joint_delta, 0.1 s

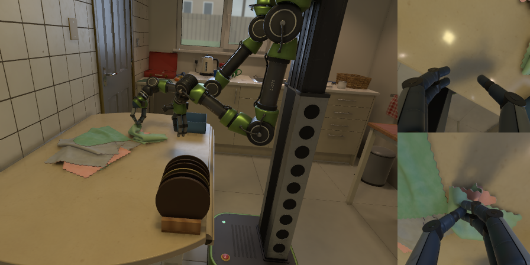R joints 6 28 65 40 -62 123, 713 -208 859, 12 11 -99, -73 -66 -16, 0, tips 0 -4 145, 12 4 146, -12 -1 145. L joints -16 -4 123 27 -88 142, 438 69 933, 0 0 -100, 50 -87 0, 50, tips 0 34 145, 12 -33 147, -12 -33 147. Torso joints 656. Base. Camera 305 1119 1342, 3 -93 -36, -100 -6 6

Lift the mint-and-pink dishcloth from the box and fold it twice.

R517505457543528445500t500522487i500483491m500485492 L500500500500500500501t500499500i500499500m500500500
